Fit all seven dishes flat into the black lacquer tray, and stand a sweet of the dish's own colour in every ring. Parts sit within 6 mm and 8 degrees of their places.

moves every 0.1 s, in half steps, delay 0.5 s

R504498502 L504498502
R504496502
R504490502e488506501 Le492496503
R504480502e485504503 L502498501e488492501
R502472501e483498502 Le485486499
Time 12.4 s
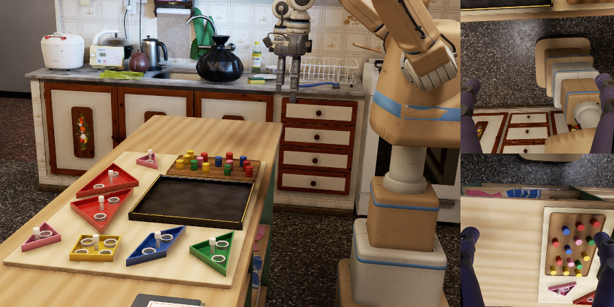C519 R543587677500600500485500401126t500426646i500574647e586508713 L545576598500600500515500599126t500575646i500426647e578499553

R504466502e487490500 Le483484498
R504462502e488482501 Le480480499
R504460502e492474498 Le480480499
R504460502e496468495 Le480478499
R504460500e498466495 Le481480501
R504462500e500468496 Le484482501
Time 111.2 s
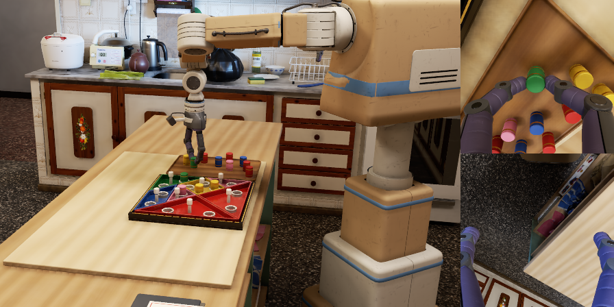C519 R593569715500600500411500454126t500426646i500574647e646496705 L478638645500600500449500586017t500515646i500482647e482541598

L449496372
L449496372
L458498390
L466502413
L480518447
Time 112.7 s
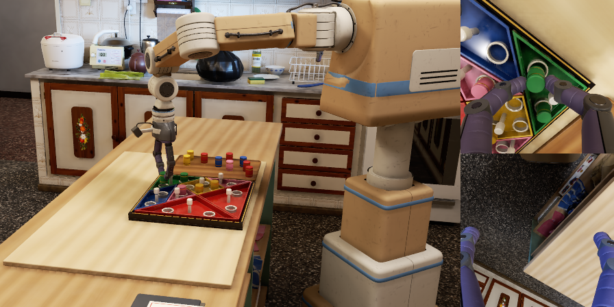C519 R593569715500600500411500454126t500426646i500574647e646496705 L460636603500600500449500586016t500515646i500482647e486539564

L504500502
L504510500
L503518499
L503516499
L503506499
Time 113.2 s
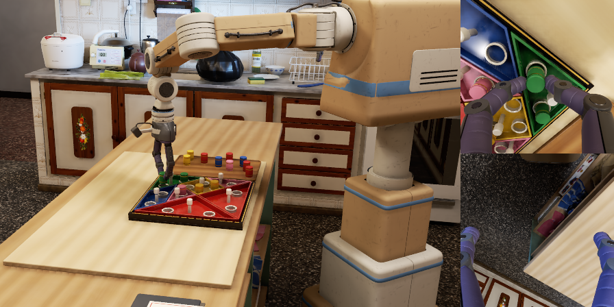C519 R593569715500600500411500454126t500426646i500574647e646496705 L460636603500600500449500586016t500515646i500482647e485539564

L503500499
hold
hold
Lt500496499i500507498
Lt500499500i500501500
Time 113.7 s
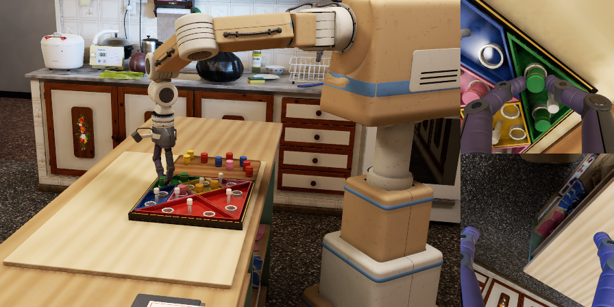C519 R593569715500600500411500454126t500426646i500574647e646496705 L460639604500600500449500586016t500515646i500482647e485539566

L503496499t500502500i500498500
L503494499t500504500i500496500
L503490499t500511499i500491499
L503484499t500511500
L503476499t500507500i500496500
L504468500t500502500
L504466505
L506466514500502500500
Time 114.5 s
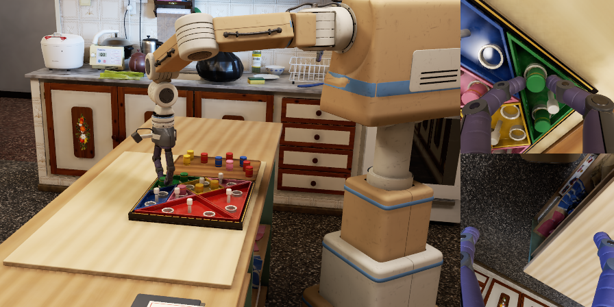C519 R593569715500600500411500454126t500426646i500574647e646496705 L460639604500600500449500586023t500519646i500479647e485540566

L512478538500504500500
L519488568500508500500e483492554
L524496601500510500500
L529496621500512500500
L534498630500512500500
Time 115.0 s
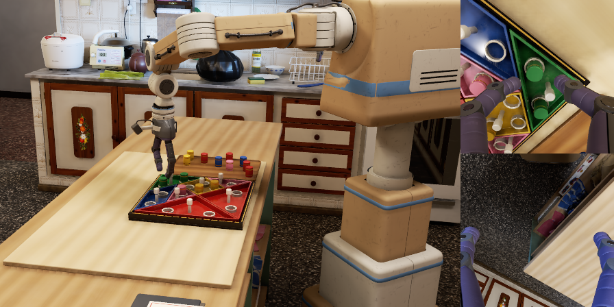C519 R593569715500600500411500454126t500426646i500574647e646496705 L460633604500600500449500586037t500527646i500473647e486538564

L533494628500512500500
L532494625500512500500
L529496614502512501500
L524504589502508501500
L518512557502506501500
